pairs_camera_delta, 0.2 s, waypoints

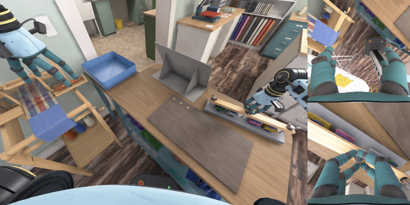R 526 41 579, 0 62 78, -100 0 0, 0, tips 18 -12 131, 19 2 129, -19 12 131, -19 -3 129. L -324 -78 337, 0 62 78, 99 8 -7, 112, tips 19 66 131, 19 -66 131, -19 -66 131, -19 66 131. Base. Camera 578, 0 -62 -78

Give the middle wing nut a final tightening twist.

R: position x=+0 y=+0 z=+0 rotation rx=-0.1 ry=+2.5 rz=+3.1 thumb thumb_x=+1 thumb_y=+28 thumb_z=-17 index index_x=-1 index_y=-20 index_z=-13 middle middle_x=-1 middle_y=-40 middle_z=-30 ring ring_x=-1 ring_y=+22 ring_z=-14 | L: position x=+0 y=+0 z=+0 | base forward=+0 left=+0 turn_left=+0.0
